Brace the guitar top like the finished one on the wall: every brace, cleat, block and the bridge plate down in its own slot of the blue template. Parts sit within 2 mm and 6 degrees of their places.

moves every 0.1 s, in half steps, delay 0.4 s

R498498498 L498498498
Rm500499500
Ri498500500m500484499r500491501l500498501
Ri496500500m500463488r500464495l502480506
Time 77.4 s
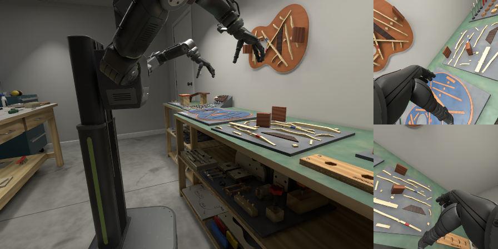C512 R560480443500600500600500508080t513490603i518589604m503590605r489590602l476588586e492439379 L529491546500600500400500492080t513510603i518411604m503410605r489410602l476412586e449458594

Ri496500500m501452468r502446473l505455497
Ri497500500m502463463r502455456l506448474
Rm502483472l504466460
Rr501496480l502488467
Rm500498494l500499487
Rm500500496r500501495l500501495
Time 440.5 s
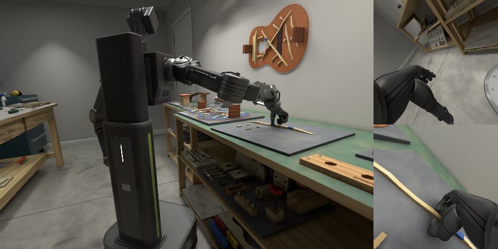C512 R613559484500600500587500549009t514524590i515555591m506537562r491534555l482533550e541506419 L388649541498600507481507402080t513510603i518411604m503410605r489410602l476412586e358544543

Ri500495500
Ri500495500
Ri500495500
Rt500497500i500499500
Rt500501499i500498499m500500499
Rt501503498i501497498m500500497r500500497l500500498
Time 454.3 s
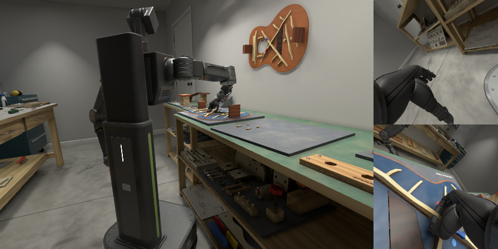C512 R548555603499600498411500546000t514529590i515547591m506537555r492535549l482534545e558492525 L388649541498600507481507402080t513510603i518411604m503410605r489410602l476412586e358544543

hold
hold
hold
hold
hold
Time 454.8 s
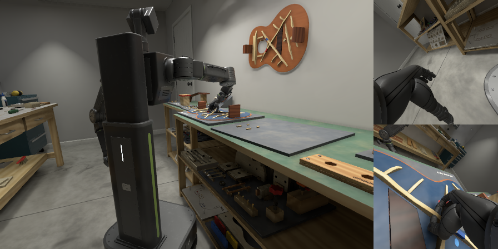C512 R548557603499600498411500546001t515529590i516546592m506538554r492536548l482534544e557493526 L388649541498600507481507402080t513510603i518411604m503410605r489410602l476412586e358544543

Rt500502499i500498499
Rt500500501i500499500
Rt500499500i500501500
Rt500498500i500502500
R500500498t500498500i500503500
Rt500497500i500503500
Rt500496500i500504500
Rt500498500i499505500m500500502r500500501l500500501
Rt500501500m500499504r500499504l500499503
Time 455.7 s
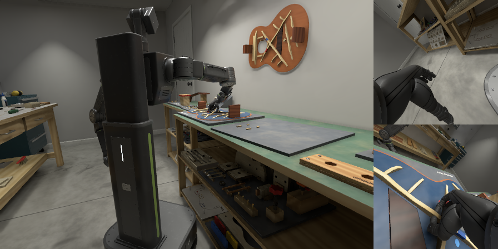C512 R548558603499600498411500546003t515527590i516548592m506538554r492536548l482534544e557493526 L388649541498600507481507402080t513510603i518411604m503410605r489410602l476412586e358544543

Rt500501500m500500505r500500503
Rm500500505r500500503l501498503
Rm500500504r500500502l501499502
Rl500499502
Rr500500502
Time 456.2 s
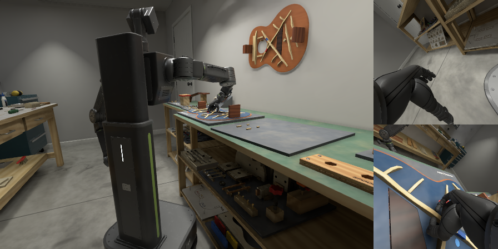C512 R548558603499600498411500546008t515525590i515554592m506537557r492535551l482534545e557493526 L388649541498600507481507402080t513510603i518411604m503410605r489410602l476412586e358544543

Rm499500501l500500501
Rr500500501l500500501
Rr500499501
Rl500501501
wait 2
R498488498t499494501i499505500
R498474498t498490500i498511500e504482500
R500460498t498486502i498516501e504470496
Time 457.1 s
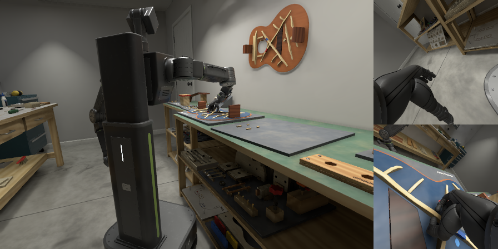C512 R548558603499600498411500546008t515525590i515554592m505537562r492534555l482533550e557493526 L388649541498600507481507402080t513510603i518411604m503410605r489410602l476412586e358544543

R500448498500502500500t498485507i498518507e508470495
R505432492500504500500t499484512i499517513e515464485
R511416485500506500500t500482511i500516510e522454474
R531394468500514500500t502484506i501512504
R548382452500524500500t501490502i501507500
R559376437500530500500t500495499
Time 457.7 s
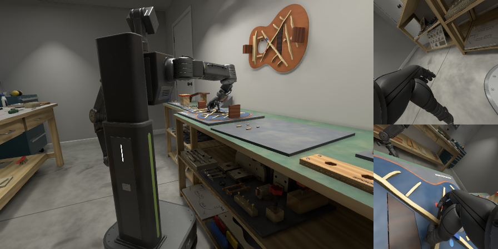C512 R548552603499600498411500546029t513511593i513570594m505537562r492534555l482533550e558489525 L388649541498600507481507402080t513510603i518411604m503410605r489410602l476412586e358544543

R564376431500534502500e538440407
R566376429500534502500
R566378431498534502500
R564382433498532500500
R561390439498530500500
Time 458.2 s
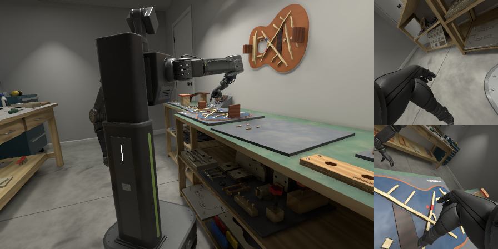C512 R555531596499600498418500557060t514490604i513589604m505537562r492534555l482533550e566478513 L388649541498600507481507402080t513510603i518411604m503410605r489410602l476412586e358544543

R553404446500526500500
R544420454500524500500e503474460
R533438465500518500500
R524454474500514500500
R513472485
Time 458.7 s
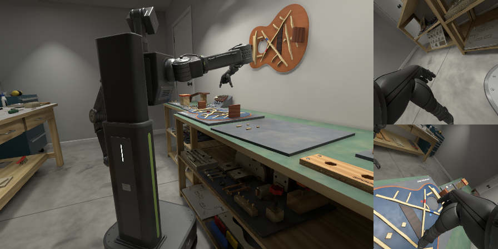C512 R569506582498600498434500575061t513490603i513589604m505537562r492534555l482533550e571468495 L388649541498600507481507402080t513510603i518411604m503410605r489410602l476412586e358544544

hold
hold
R498498498
hold
hold
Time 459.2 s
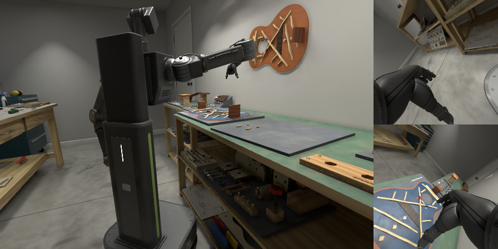C512 R576493575498600499444499583060t513490603i513589604m505537562r492534555l482533550e571465488 L388649541498600507481507402080t513510603i518411604m503410605r489410602l476412586e358544543

hold
hold
hold
hold
hold
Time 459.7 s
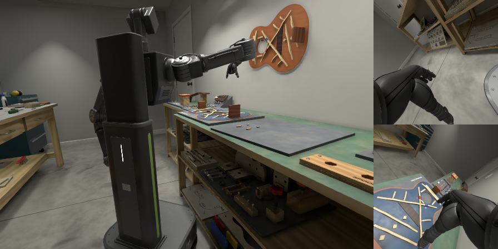C512 R577492574498600499445500583060t513490603i513589604m505537562r492534555l482533550e571465488 L388649541498600507481507402080t513510603i518411604m503410605r489410602l476412586e358544543

hold
hold
hold
hold
hold
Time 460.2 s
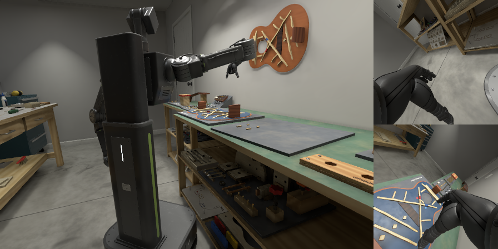C512 R577492574498600499445500583060t513490603i513589604m505537562r492534555l482533550e571465488 L388649541498600507481507402080t513510603i518411604m503410605r489410602l476412586e358544543

done
